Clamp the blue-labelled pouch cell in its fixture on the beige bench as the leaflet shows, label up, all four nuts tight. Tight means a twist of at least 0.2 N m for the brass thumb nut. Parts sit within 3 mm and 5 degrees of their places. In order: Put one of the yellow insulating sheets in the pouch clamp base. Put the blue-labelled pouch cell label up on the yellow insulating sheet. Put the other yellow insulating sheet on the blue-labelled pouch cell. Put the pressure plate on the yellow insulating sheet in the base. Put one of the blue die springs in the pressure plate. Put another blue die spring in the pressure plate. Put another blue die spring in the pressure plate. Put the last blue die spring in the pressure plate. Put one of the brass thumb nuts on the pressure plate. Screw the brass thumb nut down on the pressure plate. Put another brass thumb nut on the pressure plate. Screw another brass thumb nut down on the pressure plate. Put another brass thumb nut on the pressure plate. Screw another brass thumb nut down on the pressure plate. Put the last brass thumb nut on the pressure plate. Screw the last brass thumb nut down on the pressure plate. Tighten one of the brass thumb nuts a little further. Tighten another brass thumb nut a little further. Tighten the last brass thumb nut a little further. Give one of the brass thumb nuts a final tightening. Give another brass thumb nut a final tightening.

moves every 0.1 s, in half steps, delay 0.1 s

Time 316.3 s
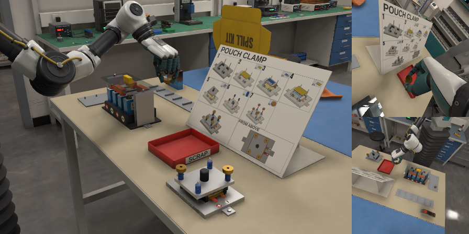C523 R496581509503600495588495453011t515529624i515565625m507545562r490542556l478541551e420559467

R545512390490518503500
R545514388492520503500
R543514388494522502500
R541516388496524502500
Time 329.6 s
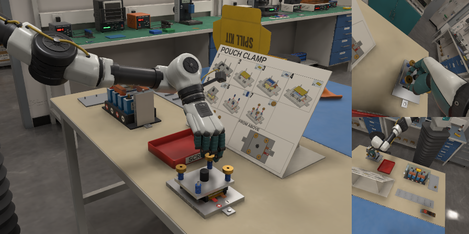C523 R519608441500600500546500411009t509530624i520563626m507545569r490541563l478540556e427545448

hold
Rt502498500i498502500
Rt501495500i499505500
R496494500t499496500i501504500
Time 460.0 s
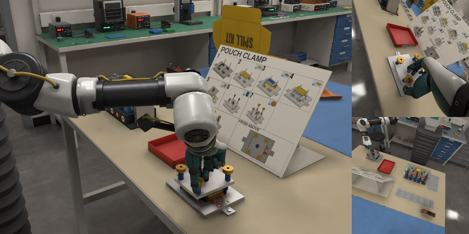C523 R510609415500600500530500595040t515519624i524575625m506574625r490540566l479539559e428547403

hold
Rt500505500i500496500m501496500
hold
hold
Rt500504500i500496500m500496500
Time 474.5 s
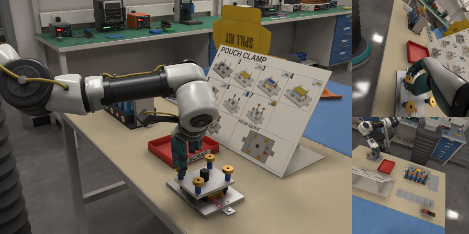C523 R501609429500600499488501599017t515530624i523562625m506561625r490543556l478541551e429550410

R494494502500522500500
R494494502500522500500
R496496502500524500500
R496494502500524498500
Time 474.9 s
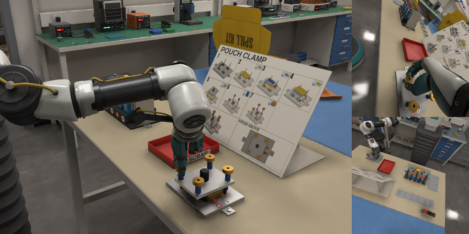C523 R501609429500600499506501600016t513530624i524562625m507562625r490543556l478541551e424553403

R496494502500524498500
R498496502500522500500
R498496502500522500500t509534485m499483492
R498494502500524500500
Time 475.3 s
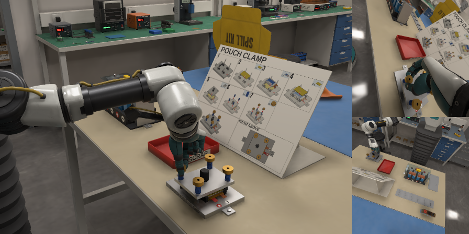C523 R501609429500600499520501598016t511530624i524561625m507562625r490543556l478541551e420553399

R498494502500524500500
R498496502500522500500
R496496502500522498500t510534485
R496494502500524498500
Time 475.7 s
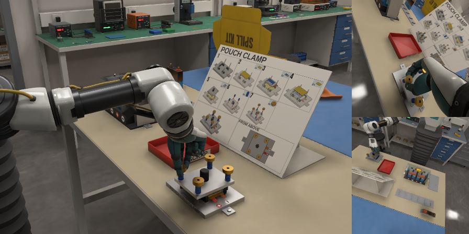C523 R501609429500600500536501593016t512530624i524561625m508562625r490543556l478541551e417554394

R498496502500524500500
R498496502500522500500
R496494502500522500500t511535484
R496494502500522500500
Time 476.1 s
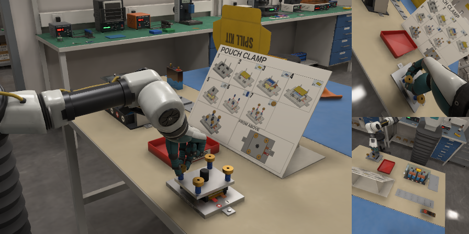C523 R501608429500600500553500585016t513530624i524561625m508562626r490543556l478541551e412554389

R498496502500518500500
R498496502500512500500
R496494502500508500500
R496496502500508500500
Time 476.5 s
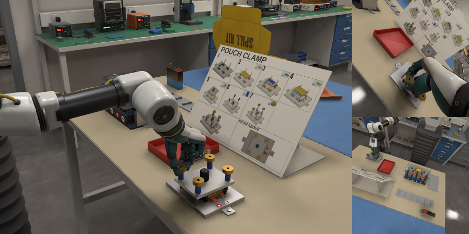C523 R501608429500600500561500579016t513530624i524562625m508563626r490543556l478541551e411554388

R498496502500508500500t511534484i497486494m498482491
R496494502500508500500
R496496502500508500500
R498496502498510500500
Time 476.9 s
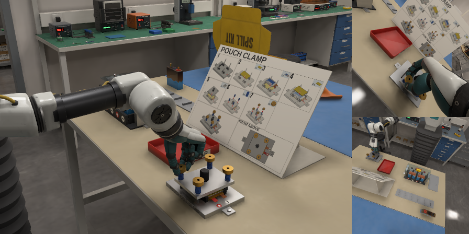C523 R501609429500600500565500576017t514531624i524562625m508563626r490543556l478541551e410554387

R496494504498510500500
R496494504500508500500t512534485
R498496502500508500500
R496494502500508500500
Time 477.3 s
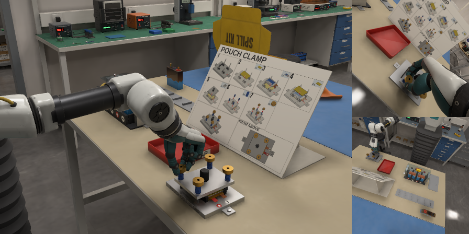C523 R501609429500600500570500572017t515530624i524562625m508562625r490543556l478541551e409555387

R496494502500508500500
R496496502500508500500
R496496504500508500500
R496494504500510500500
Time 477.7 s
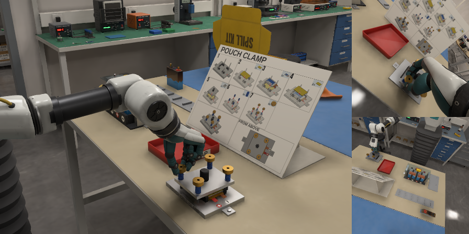C523 R501609429500600500573500568017t515530624i524562624m508562625r490543556l478541551e408555387

R496494502500510500500t512535484m497482491
R496496502500508500500
hold
hold
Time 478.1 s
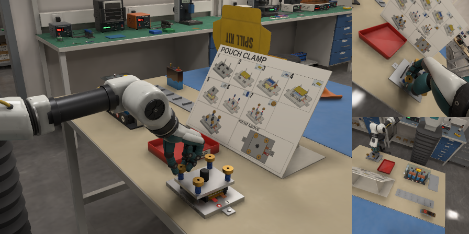C523 R501609429500600500577500564016t515531624i524562625m505562625r490543556l478541551e407556387

R498494502500508500500
R498494502500516500500
R498494502500518500500
R498494502500518500500
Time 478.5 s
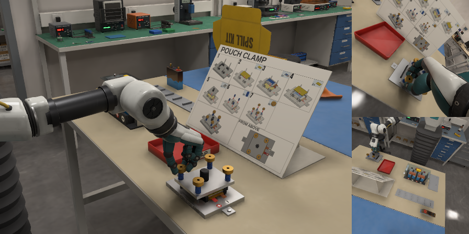C523 R501609429500600500581500559016t516531624i524562625m505562625r490543556l478541551e407556387

R498494504498518500500
R498494504498518498500
R498494502500512498500
hold
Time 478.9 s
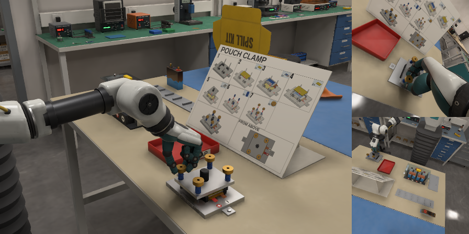C523 R501608429500600500587500549016t516531624i524562625m505562625r490543556l478541551e405558387

hold
Rt508527489i498489496m500487494
Rt503509498i499496499m500495499
Rt500499500i500501500m500501500
Rt501497500i500503500m500503500
Rt501496499i500505500m500505499
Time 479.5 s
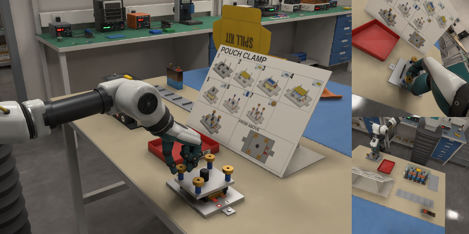C523 R501608429500600500587500549020t514528625i524563625m505564626r490543556l478541551e405558387

Rt501488499i500514500m500512499r500498504l500500503
Ri500510501m501510500l500499503
Rt500494500i500506500m501506500r500498507l501498506
Rr500500504l500499504
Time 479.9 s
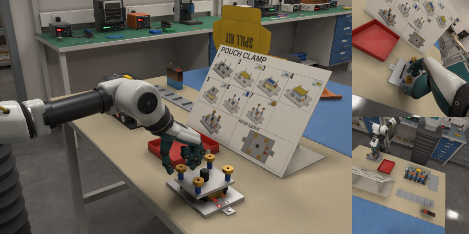C523 R501608429500600500587500549043t515517624i524575625m505575625r490541560l478540554e405558387

Rm501500500r500500502l500500503
Rr500500502l500500502
hold
Rr500500502
Rr500500502l500500501
hold
R498500502r500499501
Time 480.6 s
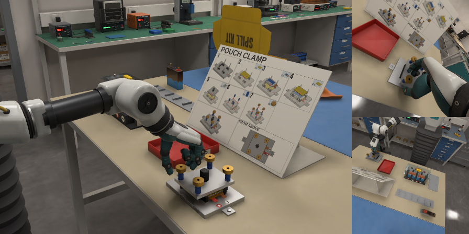C523 R501608429500600500587500548042t515518624i524575625m506575625r490541565l478540559e405558387

R500500502r500499501l501499501
hold
hold
hold
R498478500
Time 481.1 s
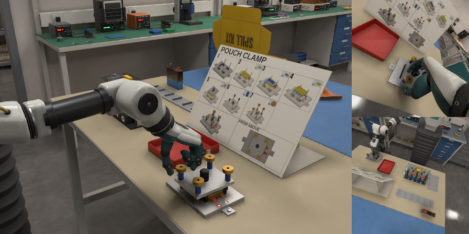C523 R501609429500600500587500548042t515518624i524575625m506575625r490540566l479539560e405559388

R500460504500498500500
R517450515500484500500
R534452527500468502500
R545468534500456500500
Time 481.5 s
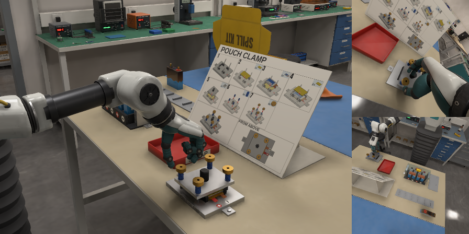C523 R504601431500600500583500555042t515518624i524575625m506575625r490540566l479539560e411556390

R547488536500452500500
R547498534500450500500
R543502531500450500500
R532514523500458498500
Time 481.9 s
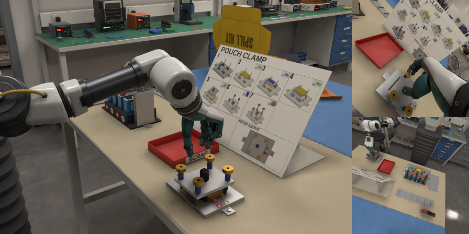C523 R514599438500600500559500581042t515518624i524575625m506575625r490540566l479539560e425555409

R523526516500468498500
R515532509498474498500
R506532505
R498526502498496500500
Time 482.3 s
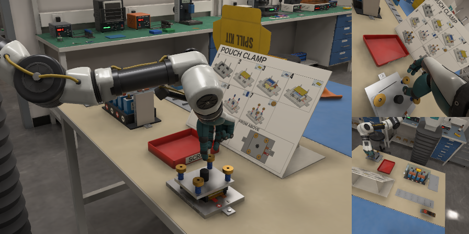C523 R519605441500600500539500592042t515518624i524575625m506575625r490540566l479539560e434548422

R496514500
R496500500500500498500
hold
hold
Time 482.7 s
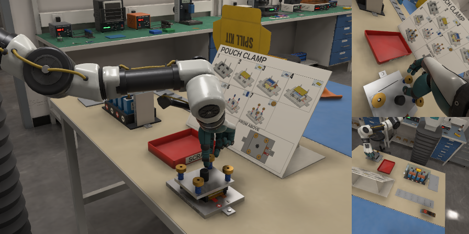C523 R520609441500600500538500592042t515518624i524575625m506575625r490540566l479539560e435548423

R496496500500500500500
Rt500502500i500499500m500498500
Rt500504500i500496500m500495500
R494494500
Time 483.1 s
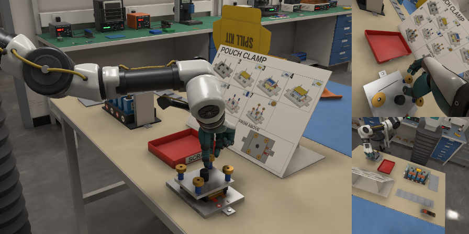C523 R520609441500600500538500592040t515519624i524574625m506574625r490540566l479539560e435547423

Rt500504500i500496500m500495500
Ri500497500m500495500
Rt500503500i500497500m500495500
Rt500503500i500497500m500495500
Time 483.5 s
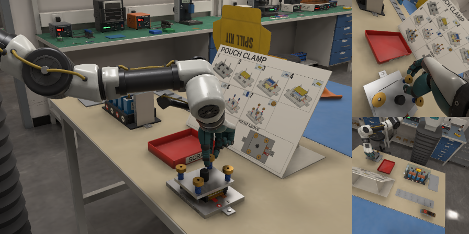C523 R520609441500600500538500592030t515523624i524569625m506567625r490540566l479539560e434548423

Rt500503500i500497500m500495500
Rt500503500i500497500m500495500
Rt500503500i500497500m499500500
Rt499503501i500502501m500501500
Rt500505499i500499500m500496498r500500499l500500499
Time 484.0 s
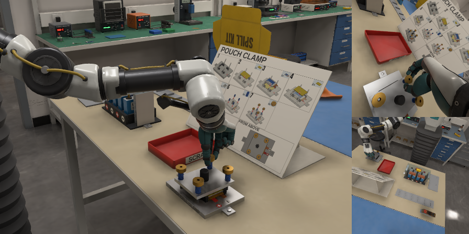C523 R520609441500600500538500592022t515526624i524565625m506563626r490540566l479539560e435548423

Rt501513497i499495499m500491497r500500497l500500498
Rt501514496i499493498m500490497l501500497
Rt501515495i499493498m499489496r500500497
Rt502519494i499492498m499488496r500500497l501501497
Rt502522492i499491497m499487494r500500497
